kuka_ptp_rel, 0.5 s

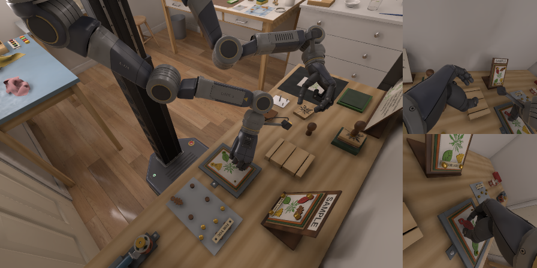R joints -38 53 -2 19 -32 -91 104, 516 0 840, -18 -9 -98, 45 -89 0, 10, tips 15 28 124, 15 63 126, 7 44 67, -10 42 60, -22 40 54. L joints -6 50 71 63 14 -95 -32, 596 242 1000, 1 -80 -60, -100 -1 0, 40, tips 15 -20 124, 24 -74 126, 7 -75 126, -10 -40 66, -22 -39 60. Torso joints 701. Base. Camera 723 -316 1484, -50 39 -77, 71 70 -11

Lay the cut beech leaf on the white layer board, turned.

R: PTP_REL {A1 -0.28, A2 0.60, A3 -0.44, A4 -1.81, A5 -0.57, A6 0.44, A7 1.52}
R: GRIP(0.0)
L: GRIP(39.9)
